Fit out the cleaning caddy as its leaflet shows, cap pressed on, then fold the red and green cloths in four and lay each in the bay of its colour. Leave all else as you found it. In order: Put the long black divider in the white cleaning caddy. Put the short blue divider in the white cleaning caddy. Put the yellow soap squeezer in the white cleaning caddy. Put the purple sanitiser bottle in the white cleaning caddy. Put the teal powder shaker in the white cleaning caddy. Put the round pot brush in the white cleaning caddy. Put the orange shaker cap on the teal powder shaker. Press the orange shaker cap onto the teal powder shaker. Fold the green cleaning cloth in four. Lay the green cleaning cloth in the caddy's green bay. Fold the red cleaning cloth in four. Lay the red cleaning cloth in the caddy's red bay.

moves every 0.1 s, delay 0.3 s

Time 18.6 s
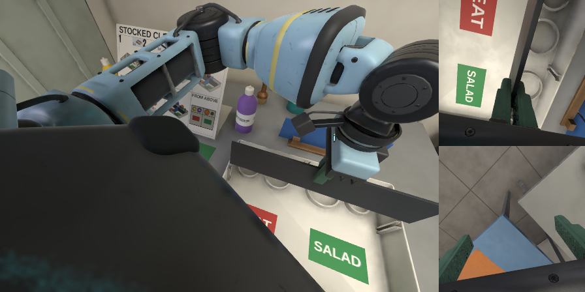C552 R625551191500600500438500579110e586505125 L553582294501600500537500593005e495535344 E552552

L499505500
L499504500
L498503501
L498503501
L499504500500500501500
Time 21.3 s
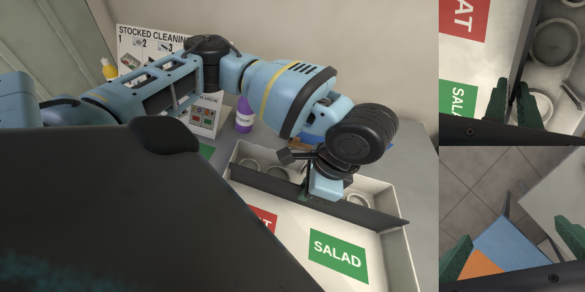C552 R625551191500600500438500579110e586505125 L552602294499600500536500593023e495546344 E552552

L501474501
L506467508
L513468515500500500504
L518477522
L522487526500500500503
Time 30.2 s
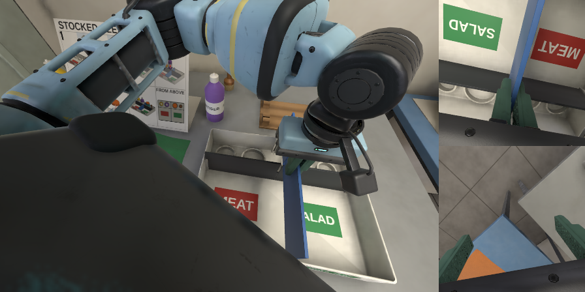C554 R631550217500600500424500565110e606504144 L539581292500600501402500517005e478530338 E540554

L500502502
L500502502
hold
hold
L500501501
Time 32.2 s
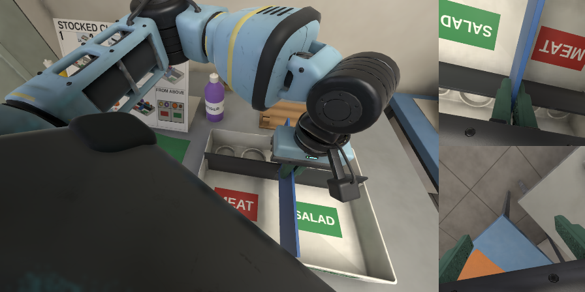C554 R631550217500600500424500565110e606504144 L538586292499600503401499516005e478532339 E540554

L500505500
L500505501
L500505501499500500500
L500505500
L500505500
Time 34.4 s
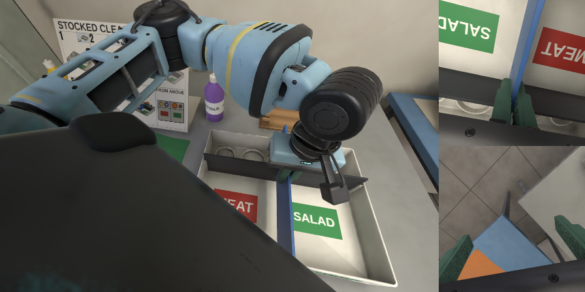C554 R631550217500600500424500565110e606504144 L538591292499600499402499517005e477536339 E540554

L499507501
L500500500500500500500
L500499501499500501500
hold
hold
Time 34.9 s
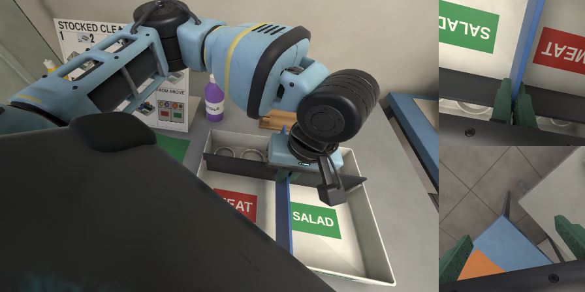C554 R631550217500600500424500565110e606504145 L537592292500600501402500517005e477536340 E540554

hold
hold
hold
L500499500
L500498500
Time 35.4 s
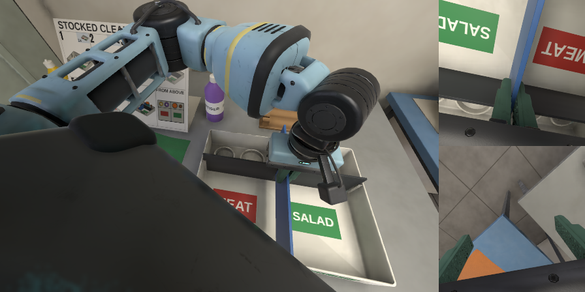C554 R631550217500600500424500565110e606504144 L537591292499600500402499517005e477536340 E540554

L502497499
L503498499
L504500499
L504501499
L503502500
L502504500
L501505500
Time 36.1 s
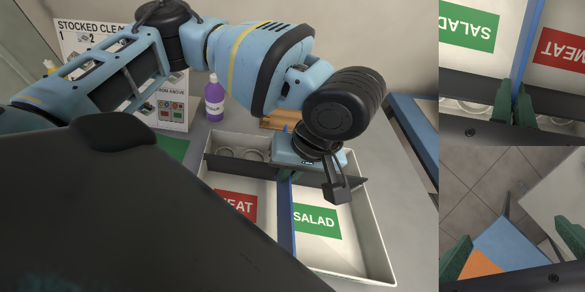C554 R631550217500600500424500565110e606504144 L538591292498600500402498517005e478536339 E540554

L501506500
L500500500500500500500
hold
L501500500499500500500
hold
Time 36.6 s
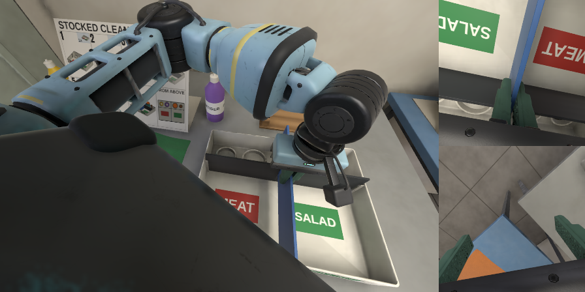C554 R631550217500600500424500565110e606504145 L539592292499600501402499517005e479537339 E540554

hold
L500500500
hold
L500498500
L500497500
L498498501
L497499501
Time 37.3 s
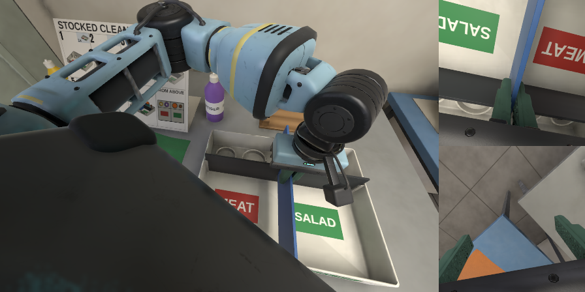C554 R631550217500600500424500565110e606504144 L539591292498600500402498517005e479536339 E540554

L496499500
L496500500
L496501500
L496502501
L498503501
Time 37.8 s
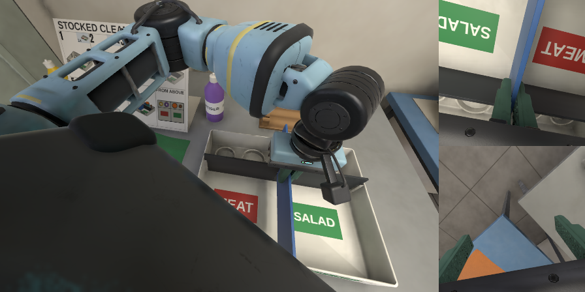C554 R631550217500600500424500565110e606504144 L538591292499600500402499517005e478536339 E540554

L499504500
L500504500
L500504500
L500505500
L500505500
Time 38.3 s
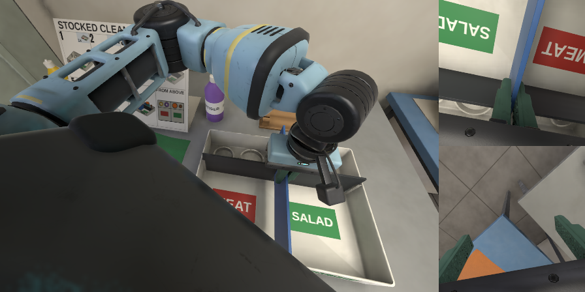C554 R631550217500600500424500565110e606504144 L537592292499600500402499517005e477537340 E540554

hold
hold
hold
L500507500
L500515500
L500516500
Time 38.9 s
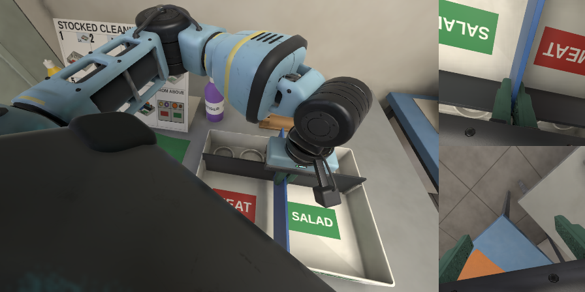C554 R631550217500600500424500565110e606504144 L537594292499600500402499517005e477538340 E540554

L499512500
L499509500
L500507500
L500504500
L500502500500500500518
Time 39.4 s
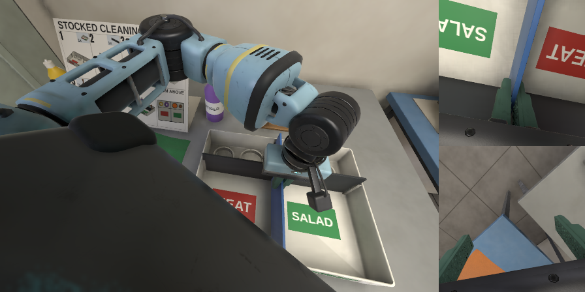C554 R631550217500600500424500565110e606504144 L537601292499600500402499517005e477543340 E540554

hold
hold
hold
L500497500
L500485500
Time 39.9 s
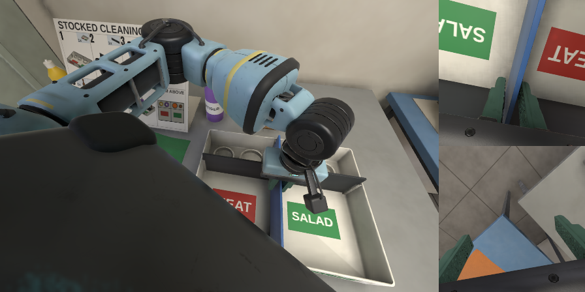C554 R631550217500600500424500565110e606504144 L537603292499600500402499517023e477543340 E540554

L498471501
L489465506e488478504
L478467511501500500506e475478509
L469477516e467486510
L463486519502500500508e459492511
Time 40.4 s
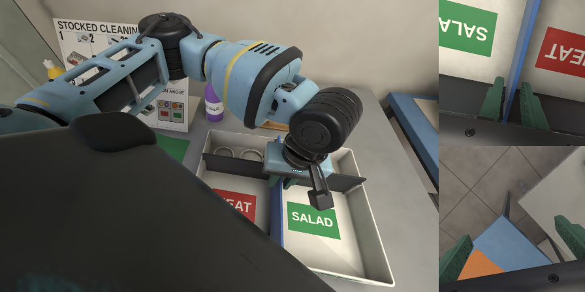C554 R631550217500600500424500565110e606504144 L536596292499600500402499517023e476540340 E540554

L458491522503500500500
L455493524503500500504
L453494525503500500500
L452493526503500500504
L452493526502500500500
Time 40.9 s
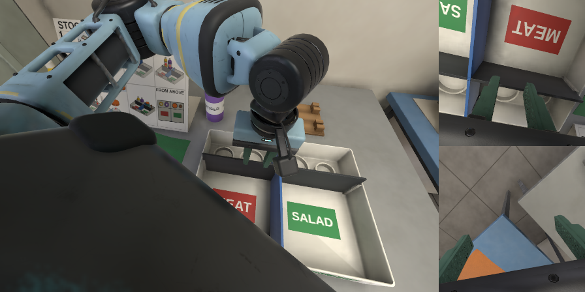C554 R631550217500600500424500565110e606504144 L519585301500600503402499517033e457533345 E540554

L452494525502500500504
L452494525503500500500e436501483
L453493525503500500505e438502477
L453493525503500500500e440506472
L452494525503500500504e443508467
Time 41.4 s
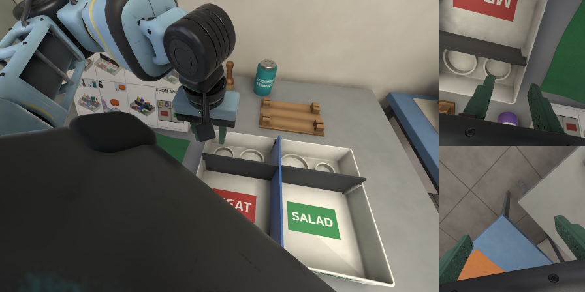C554 R631550217500600500424500565110e606504144 L491581316501600508402500517045e416534341 E540554

L452494525503499500500
L452494525502499500504
L453493526503500500500
L453493526503500500504
L452493525503500500500e470512461
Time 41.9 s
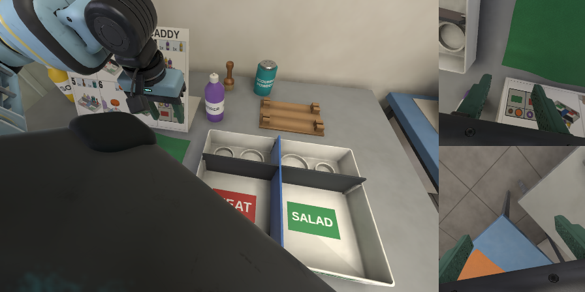C554 R631550217500600500424500565110e606504144 L467578328502599513401500517054e391538326 E540554

L452494525503500500505e476514463
L453494525503500500500
L453494525503500500504
L453493525503500500500
L453493525503500500504
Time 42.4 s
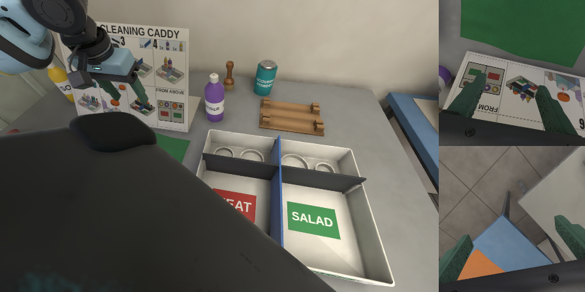C554 R631550217500600500424500565110e606504144 L441574342503598518401500517067e372543304 E540554

L453493526503500500500
L452494526503500500504
L453494525503500500500e498503493
L453494525503500500504e499505496
L453495526503500500500e500501499
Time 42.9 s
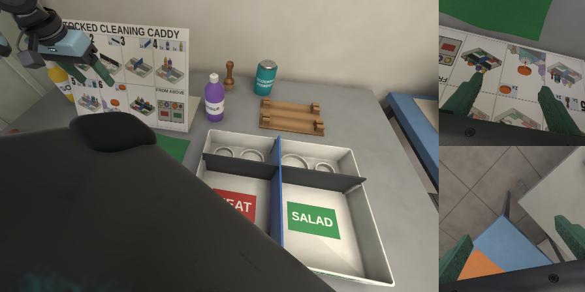C554 R631550217500600500424500565110e606504144 L415570356504597522402500517075e366545290 E540554

L453497526503499500500e500499500
L453500526503499500500e501499503
L453502526503500500500e502498506
L454504526503500500500e503497509
L454506527503500500500e505499514
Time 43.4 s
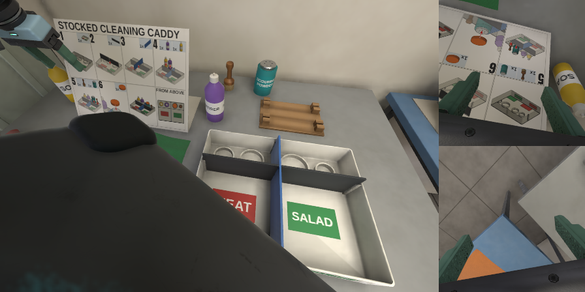C554 R631551217500600500424500565110e606504144 L386568370505596527401501517083e365546288 E540554

L453507527503500500500
L457507525503500500500
L474504516
L492501506
hold
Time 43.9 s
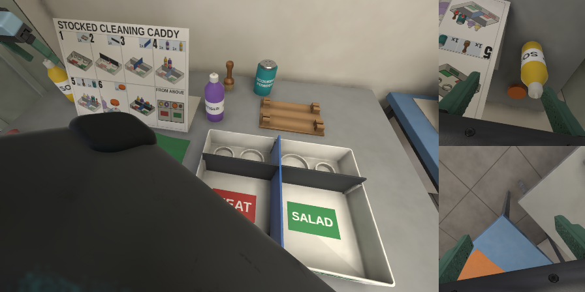C554 R631550217500600500424500565110e606504144 L363570382507595531402501517083e367545294 E540554

hold
hold
hold
L500500501
hold
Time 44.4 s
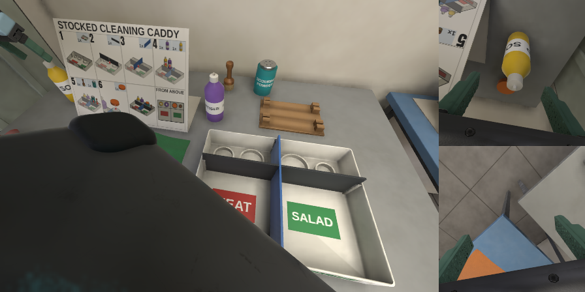C554 R631550217500600500424500565110e606504144 L356571386506594533402501517083e368544297 E540554

L501500501
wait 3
L497510504501500500500
L494521509
L495530512
L499534513
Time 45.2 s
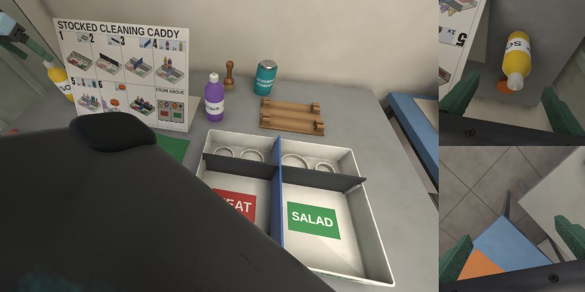C554 R631550217500600500424500565110e606504144 L356572387506594533402500517083e369544297 E540554

L502534513
L502532512
L501526509
L501517506
L501508503
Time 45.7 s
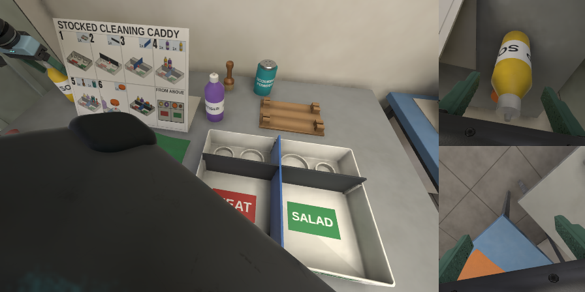C554 R631550217500600500424500565110e606504144 L355589393506594534402500517083e370545300 E540554

hold
hold
L500500500500500500460
L500500500500500500460
L500500500500500500460e499504498
L500500500500500500460e501505499
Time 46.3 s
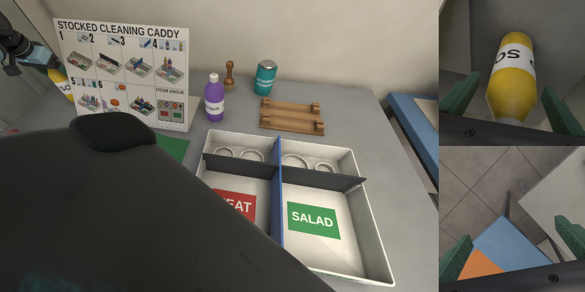C554 R631550217500600500424500565110e606504144 L355595395506594534401500517083e371545303 E540554

L500500499500500500490e500505499
L500500500500500500490e500501500
L500498499500500500490
L501488498
L503475495
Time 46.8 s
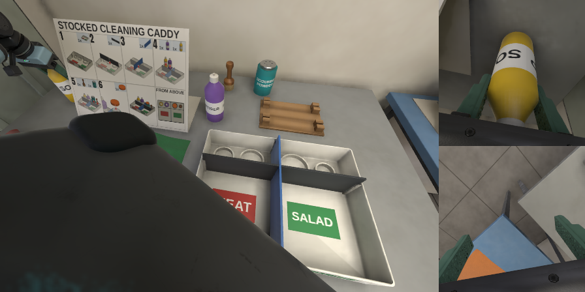C554 R631550217500600500424500565110e606504144 L355595395506594534402500517054e371547302 E540554

L507467486500498500500
L511463477500496500500
L514460469500495500500
L518461465499496500500
L526469465499496500500e491504475
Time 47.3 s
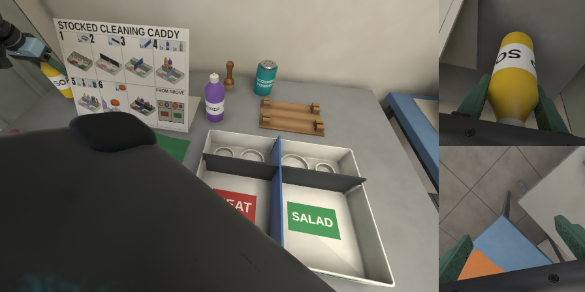C554 R631551217500600500424500565110e606504144 L357587392505594534401500516054e370546299 E540554

L534478468500496499500
L539488475500496499500
L541495480499496500500
L544498483499496500500e499502496
L548499484500496499500e500503500
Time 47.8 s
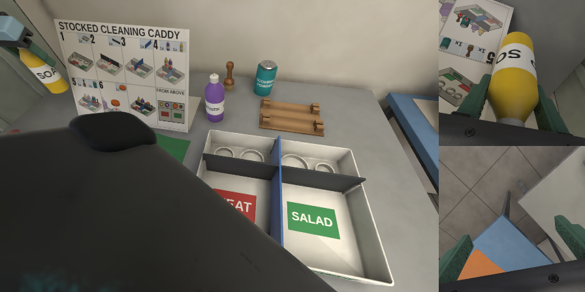C554 R631551217500600500424500565110e606504144 L369570375502594534400500508054e365547285 E540554

L550500484500496499500e501501504
L551500483500496499500e502499508
L551500483499496500500e503499513
L551500484499497500500
L551500484500497499500
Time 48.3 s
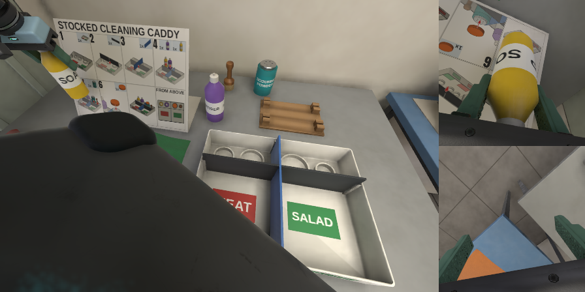C554 R631550217500600500424500565110e606504144 L393568366499594534400500500054e364547283 E540554

L550500483500496499500
L550500482499496499500
L550499483499496500500e515494536
L549499484500496500500e520493539
L549500484500496500500e523492541
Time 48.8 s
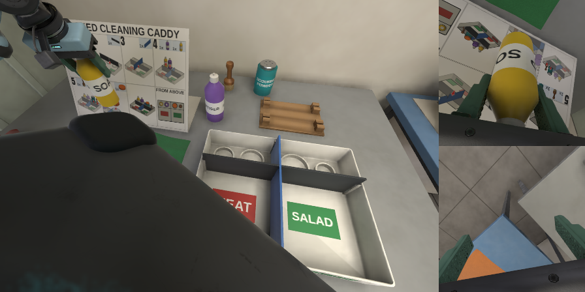C554 R631550217500600500424500565110e606504144 L420568357497594534400500492054e367544292 E540554

L546501486500496499500
L543503489500496499500
L545509494499497500500
L549514497499497500500
L549511494500497500500
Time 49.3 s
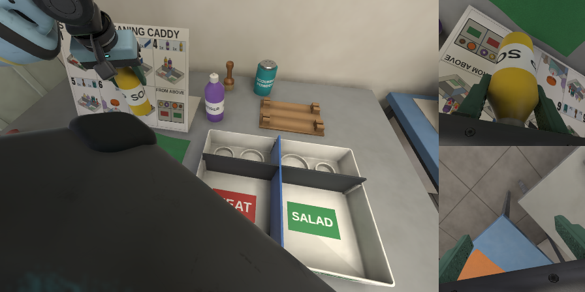C554 R631550217500600500424500565110e606504144 L446568348494594534401500484054e378540313 E540554

L545505487501497500500
Re500500500 L541498481501496500500e546492527
L539494477500496499500e547487524
Re500500500 L539491475500496499500e549480519
L540491474500495500500e552471514
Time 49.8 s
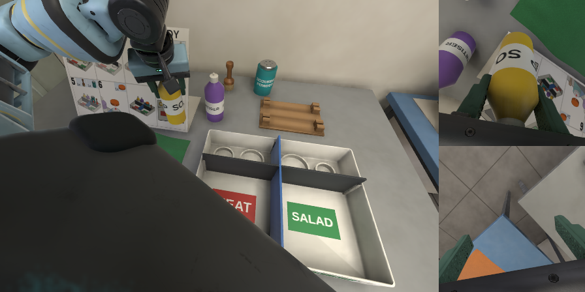C554 R631550217500600500424500565110e606504144 L473573343492594533403499477054e406536336 E540554

L540492474500495500500e551464508
L539495475500496500500e548462502
L534504479500497500500e543469498
L528514485500497500500e535483499
L516525492e523500501
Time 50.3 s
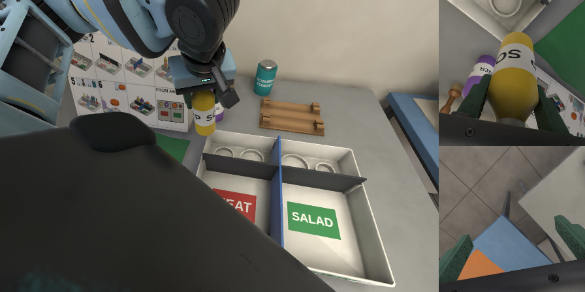C554 R631550217500600500424500565110e606504144 L493569331489594533405500470054e428524343 E540554

L505533497
L499536500
L499533500
L500519500
L500506499
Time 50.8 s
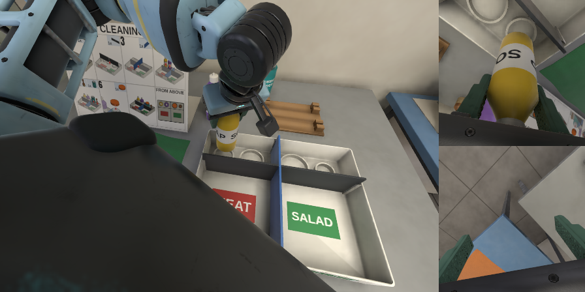C554 R631550217500600500424500565110e606504144 L505579324487594533406499465054e445518343 E540554

hold
hold
hold
hold
L499500500
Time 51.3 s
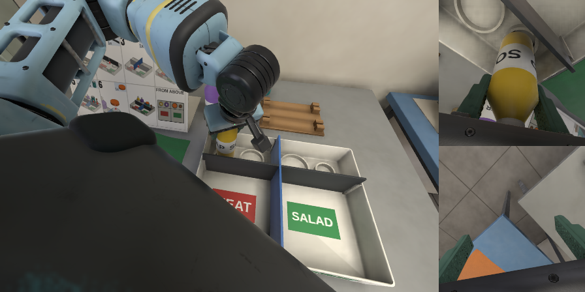C554 R631550217500600500424500565110e606504144 L505589324488594533406500466054e446524344 E540554

L498501500
L497502500
L497503500
L498504499
L499504499
L500504500
L500504500
